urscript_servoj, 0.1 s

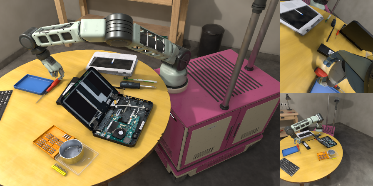R joints 159 -51 120 78 43 98 -172, 904 -180 815, 13 -23 -96, -67 69 -26, 38, tips 13 14 104, 20 65 105, 5 65 105, -8 34 56, -17 33 50. Camera 917 862 1523, -32 -68 -66, -91 42 0
servoj([2.7683, -0.8890, 2.1014, 1.3555, 0.7562, 1.7069, -2.9936])
rq_move(135)
set_thumb([0.013, 0.014, 0.104])
set_index([0.020, 0.065, 0.105])
set_middle([0.005, 0.065, 0.105])
set_ring([-0.008, 0.034, 0.056])
set_little([-0.017, 0.033, 0.050])

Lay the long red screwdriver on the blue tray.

servoj([2.7655, -0.8908, 2.1021, 1.3696, 0.7573, 1.6952, -2.9998])
rq_move(134)
set_index([0.020, 0.064, 0.105])
set_ring([-0.008, 0.034, 0.055])
